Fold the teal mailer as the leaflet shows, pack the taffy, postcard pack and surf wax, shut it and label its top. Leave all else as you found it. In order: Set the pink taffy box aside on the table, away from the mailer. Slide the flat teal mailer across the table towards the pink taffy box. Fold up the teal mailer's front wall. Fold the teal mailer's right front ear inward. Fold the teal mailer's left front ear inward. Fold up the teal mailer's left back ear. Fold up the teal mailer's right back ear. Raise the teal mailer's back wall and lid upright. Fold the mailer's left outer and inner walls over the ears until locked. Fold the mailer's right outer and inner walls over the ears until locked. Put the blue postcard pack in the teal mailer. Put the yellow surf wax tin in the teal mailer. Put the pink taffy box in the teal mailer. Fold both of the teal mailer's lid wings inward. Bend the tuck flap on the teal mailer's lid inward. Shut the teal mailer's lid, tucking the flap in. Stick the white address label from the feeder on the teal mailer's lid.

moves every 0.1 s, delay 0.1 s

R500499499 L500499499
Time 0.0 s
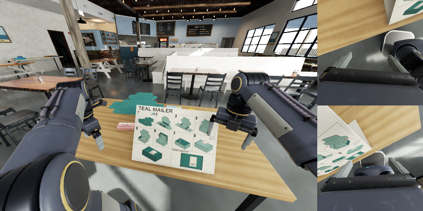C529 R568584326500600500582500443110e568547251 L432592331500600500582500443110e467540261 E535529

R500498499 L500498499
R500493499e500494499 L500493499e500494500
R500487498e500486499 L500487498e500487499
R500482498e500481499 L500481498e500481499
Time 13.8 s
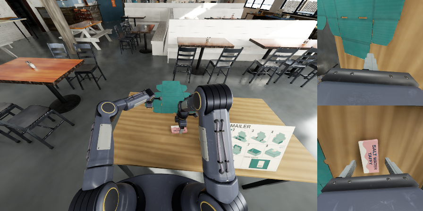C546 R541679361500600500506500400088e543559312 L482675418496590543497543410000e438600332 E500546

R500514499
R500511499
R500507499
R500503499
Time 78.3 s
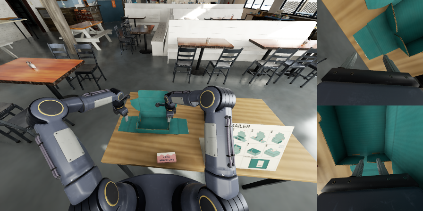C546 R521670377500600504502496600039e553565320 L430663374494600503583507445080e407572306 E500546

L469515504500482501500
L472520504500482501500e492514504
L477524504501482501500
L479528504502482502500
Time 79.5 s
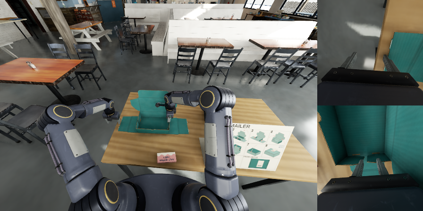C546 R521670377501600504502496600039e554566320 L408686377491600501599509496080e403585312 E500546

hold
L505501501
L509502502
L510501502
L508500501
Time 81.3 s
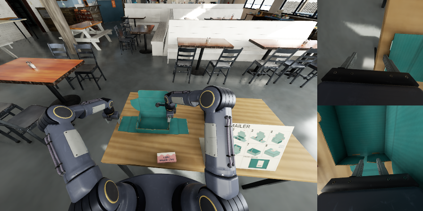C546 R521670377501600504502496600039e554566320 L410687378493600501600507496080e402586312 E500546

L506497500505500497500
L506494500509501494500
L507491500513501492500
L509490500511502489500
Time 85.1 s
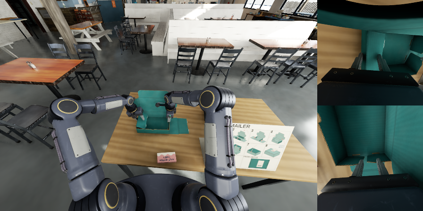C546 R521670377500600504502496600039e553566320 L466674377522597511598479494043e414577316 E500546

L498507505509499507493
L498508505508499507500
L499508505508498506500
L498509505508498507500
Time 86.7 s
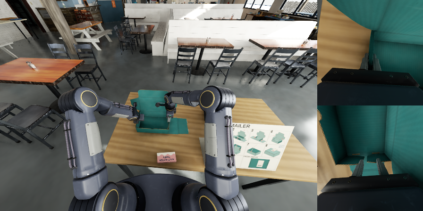C546 R521670377500600505502495600039e553565320 L462681382503590544600499495009e433566317 E500546

hold
hold
hold
hold
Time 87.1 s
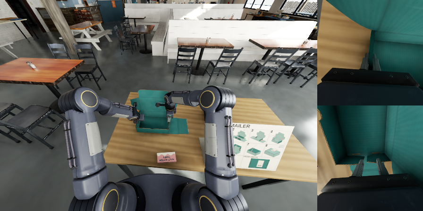C546 R521670377500600505502495600039e553565320 L462681382502590544600500495009e433566317 E500546

hold
L500507502500498500508
L500513502
L500519502
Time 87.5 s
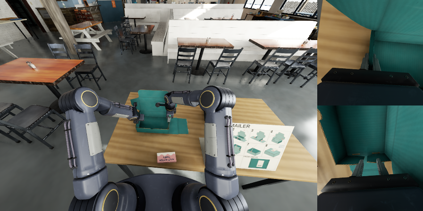C546 R521670377500600505502495600039e553566320 L462681382502590544600500495009e433567317 E500546

L500524502500499500508
L500524501
L500524500
L500523501
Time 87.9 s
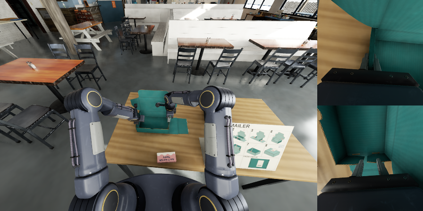C546 R521670377500600505502495600039e553566321 L462685382502590543600499496010e435569320 E500546

hold
hold
R500501502500500500500 L500501502500500500500
hold
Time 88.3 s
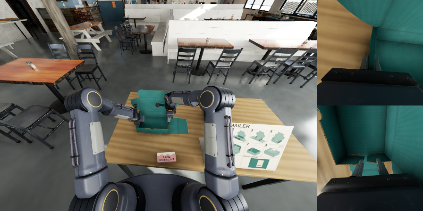C546 R521670377500600505502495600039e553565320 L462685382502590543600499497010e434568319 E500546

hold
L500502503
hold
L500504504
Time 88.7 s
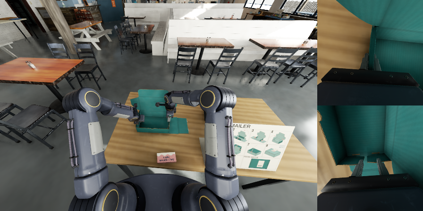C546 R521669377500600506502494600040e553565318 L462684381502591541600499497010e434568318 E500546

L500506506505500500500
L499509507506500500500
L499513506
L499515506
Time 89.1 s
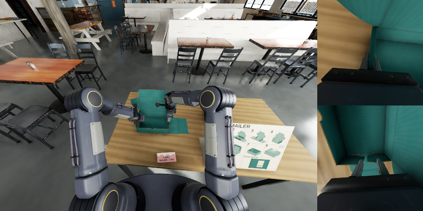C546 R521670377500600506502494600041e553565319 L462685382502590544600500497010e437568319 E500546

L499517505
hold
L499518504
hold
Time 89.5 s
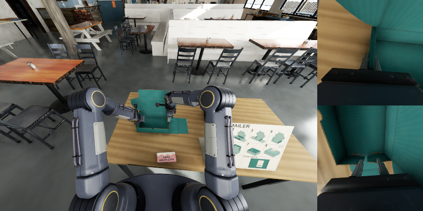C546 R521670378500600506502494600040e553565320 L462685383501589545600500496010e439567319 E500546

hold
R501498495 L499513504501500499490
R502493490 L499510505
R501485485 L499509505
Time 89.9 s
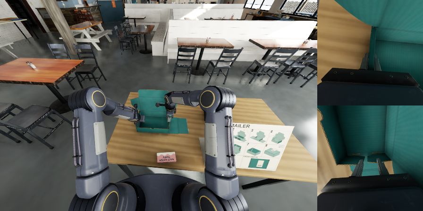C546 R522669376500600505502495600040e554563318 L462685382501589545600500496010e438567318 E500546

R501480484500500500539 L499508505502499499500
R509486489
R518495495499502500500
R523499498499509500500
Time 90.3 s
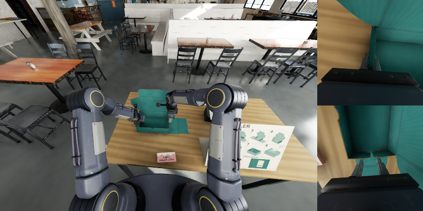C546 R526663370500600505503495600046e558558313 L462685382502590544600500496009e438567318 E500546

R524500498500515499500
R523499497501518499500
R523499498501519500500
R523500498500519500500
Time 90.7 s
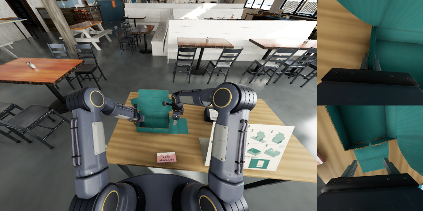C546 R535663370502600506525494597079e560556310 L462685382502590544600500496009e438567319 E500546

R524500498500518499500
R524499497500518499500
R523499497500519499500
R523499498501519499500
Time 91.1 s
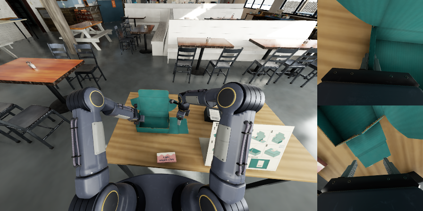C546 R546662369504600505551494586079e562554308 L462685382502590544600500496009e437567318 E500546

R523500498501518499500
R523502498500518499500
R522505499500519499500
R522508500500519499500
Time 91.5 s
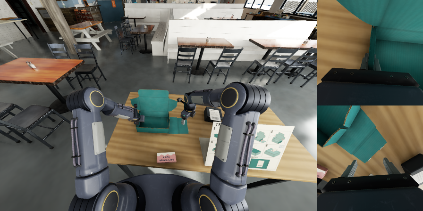C546 R556663368507600504573492568079e564554308 L462685382502590544600500496009e437567318 E500546

R520510500501518500500
R518513501501518500500
R517515502500518499500
R515517502500519499500
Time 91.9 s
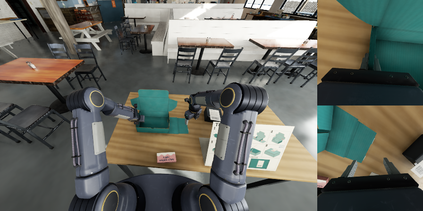C546 R566669369509600502591491541079e564557311 L462685382502590544600500496009e437567318 E500546

R514518502501519499500
R513519503501518499500
R512518503501518499500
R512519503501519500500
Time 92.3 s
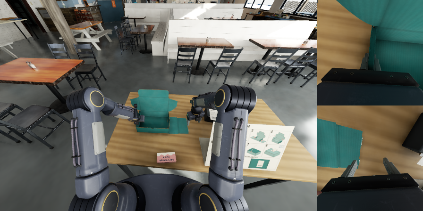C546 R571678371510599500599490513079e563563316 L462685382502590544600500496009e437567318 E500546

R512518503500517500500
R507515502500510499500
R500512500
R498509500
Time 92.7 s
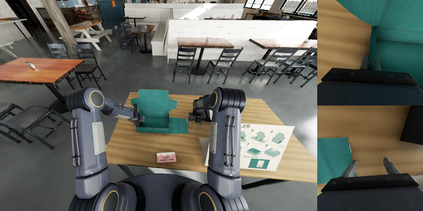C546 R575684371511599498599489496079e562568320 L462685382502590544600500496009e437567318 E500546

R499506500
hold
hold
R496503499500501500500
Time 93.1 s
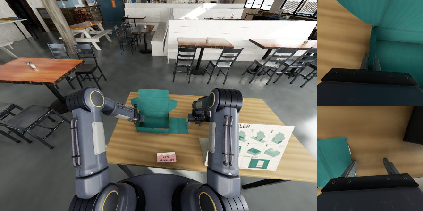C546 R574686372510599499599490497079e562569321 L462685382502590544600499496009e437567319 E500546

R493503498
R492503499
R492502499
hold
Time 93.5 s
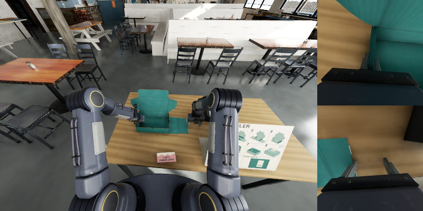C546 R573686372510599499599490495078e561568321 L461685382502590544600500496009e437567319 E500546

R496501499
R496500499
R496498499
R496496499
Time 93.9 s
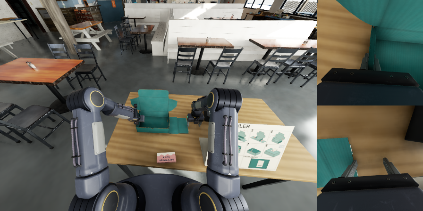C546 R573686371511599499599489495079e561568321 L462685382502590544600500496009e437567318 E500546

R497495499
R502497499500500502500
R507500499
R507504499500500502500
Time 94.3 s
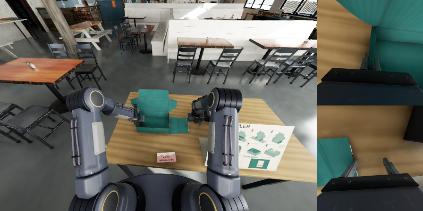C546 R574685371509600499599490495079e563568320 L462685382502590544600500496009e437567318 E500546

R501506499500500503500
R494504500
R490501500
R490500500502499501500
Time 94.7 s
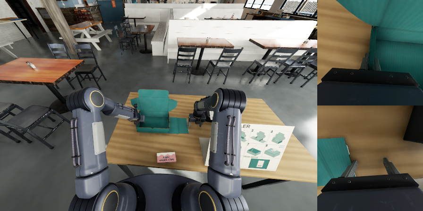C546 R574686371507600499600493495079e564569321 L462685382502590544600500496009e437567319 E500546

R494498500505499502500
R495495500510500504500
R495492499513500506500
R492489500512498509500
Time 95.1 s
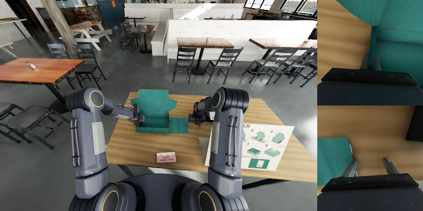C546 R573685371502599512600499495079e568564317 L461685382502590544600500496009e437567318 E500546

R490488501509497513500
R486490501505497516500
R481491501502496518500
R476491501499495519500
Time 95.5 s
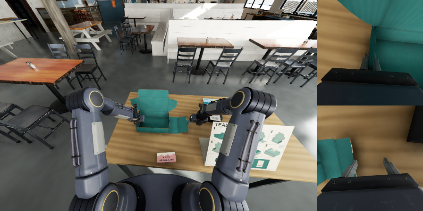C546 R570681372484597520598517498078e584564310 L461685382502590544600499497009e436568318 E500546

R473490501497495519500
R469487500496496517500
R469484500496497514500
R471480500495498510500
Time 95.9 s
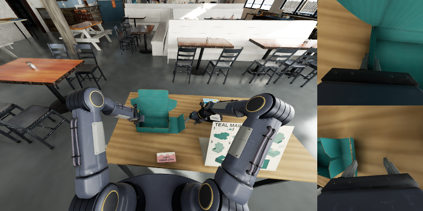C546 R560675373458590515591542502079e592568309 L461685382502590544600499497009e437567318 E500546

R472479500494499507500
R469480500493500504500
R467484500494500501500
R464488501494500500500
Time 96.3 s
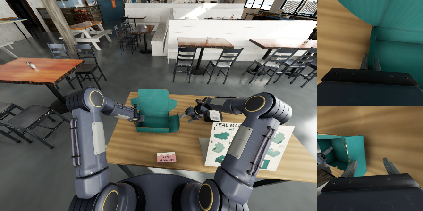C546 R545665373450586505586550498079e587565310 L461685382502590544600499497009e437567318 E500546

R462493501495500500500
R465498501
R469502501
R472507501
